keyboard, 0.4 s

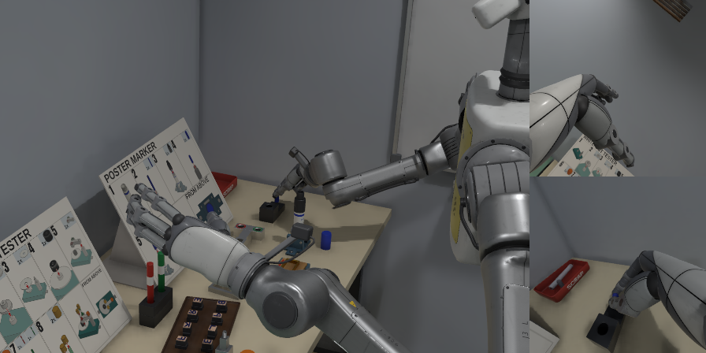R 76 1009 2172, -65 74 17, 25 0 97, 0, tips 17 39 134, 18 59 136, 7 49 68, -11 46 61. L -102 557 1141, -37 -3 93, 85 38 36, 104, tips 9 10 133, 25 -112 135, 7 -113 135, -11 -113 131. Base. Camera 1069, 2 41 91, 100 -4 0

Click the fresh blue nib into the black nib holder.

R> d8 r75 s29 q3 index 0 -1 -1
